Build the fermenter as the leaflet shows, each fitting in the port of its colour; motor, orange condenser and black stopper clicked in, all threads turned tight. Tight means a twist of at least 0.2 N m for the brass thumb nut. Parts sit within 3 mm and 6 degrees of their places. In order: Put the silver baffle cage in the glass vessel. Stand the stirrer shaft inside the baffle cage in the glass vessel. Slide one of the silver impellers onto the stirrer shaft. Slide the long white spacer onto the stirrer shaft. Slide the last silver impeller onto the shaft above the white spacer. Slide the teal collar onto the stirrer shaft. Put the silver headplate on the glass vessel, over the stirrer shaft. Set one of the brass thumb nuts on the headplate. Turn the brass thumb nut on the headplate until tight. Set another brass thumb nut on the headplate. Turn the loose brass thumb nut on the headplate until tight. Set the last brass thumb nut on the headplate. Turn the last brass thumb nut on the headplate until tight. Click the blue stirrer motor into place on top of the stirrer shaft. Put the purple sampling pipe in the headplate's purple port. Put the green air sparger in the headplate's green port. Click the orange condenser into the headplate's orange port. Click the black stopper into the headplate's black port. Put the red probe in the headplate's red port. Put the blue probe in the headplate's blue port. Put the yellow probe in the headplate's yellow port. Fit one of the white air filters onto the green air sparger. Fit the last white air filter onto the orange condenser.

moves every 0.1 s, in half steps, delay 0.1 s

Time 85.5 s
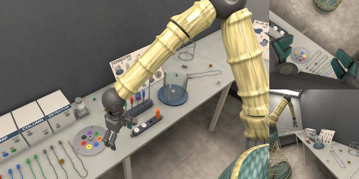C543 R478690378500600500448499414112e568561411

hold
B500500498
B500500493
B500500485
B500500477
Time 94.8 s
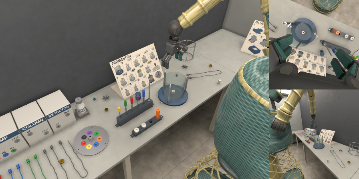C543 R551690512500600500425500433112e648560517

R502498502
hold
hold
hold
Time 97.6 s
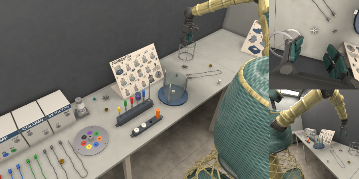C543 R599717628500600499422499437070e679605556

R534522599e485554524
R534520597e478554523
R532520591e472554522
R529518584502502500500e474556520
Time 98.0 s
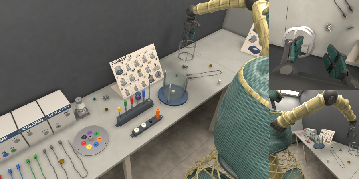C543 R608723650500600499422499438070e676617562

R520514565
R514510544
R505502521
hold
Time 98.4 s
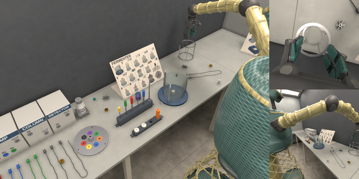C543 R613726663500600499421499439070e671628565

hold
hold
hold
hold
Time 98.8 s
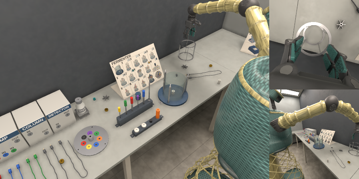C543 R613726663500600500421500438070e670628566

R498498498
hold
R497498497
hold
hold
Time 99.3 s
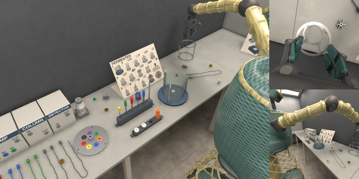C543 R613726663500600500421500439070e670628566

hold
R500524500
R500552502
R501572504500502500500
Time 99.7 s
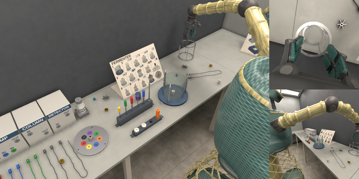C543 R613729663500600499421500438070e670629566

R500574502
R502558500
R500536498502500502500
R499524496
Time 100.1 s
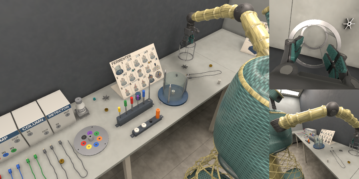C543 R613744664500600499421500439070e666637568

R500520498500500500535
R500512498500500500500
R498504498
hold
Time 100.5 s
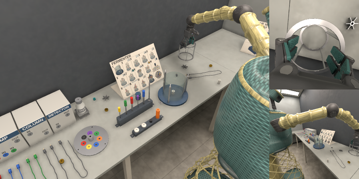C543 R613748664500600500421500439095e666640568

hold
hold
hold
hold
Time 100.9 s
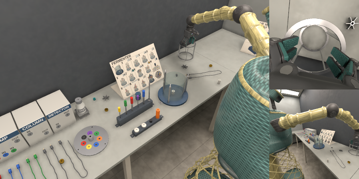C543 R613748664500600500421500439100e666640568

R493486479e516482497
R486474456e525460492
R478460435e528438486
R472454420e529432483
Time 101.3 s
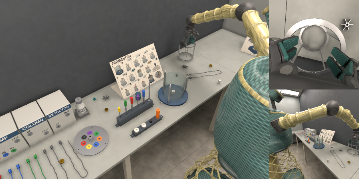C543 R611745658500600500421500439100e669636567

R468450411e528428479
R469450406e523428476
R467450405e519430475
R467450405e515436474
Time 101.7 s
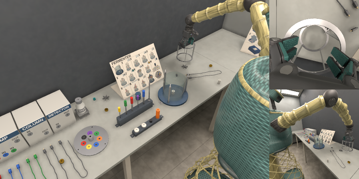C543 R604736639499600501421500439100e674620563

R467448405e510438473
R467450407e508440472
R467450407e504442472
R467450405e502444471
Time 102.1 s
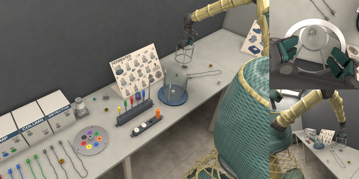C543 R596725618499600501421500439100e677606557

R467450405e499446469
R467450405e497448468
R465450407e493450469
R465450407e491452467
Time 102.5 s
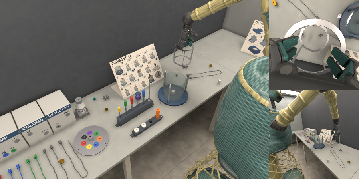C543 R589715598500600501421500439100e677593550

R465452405e491452467
R465452405e488454466
R467452407e486454464
R467454405e484456463
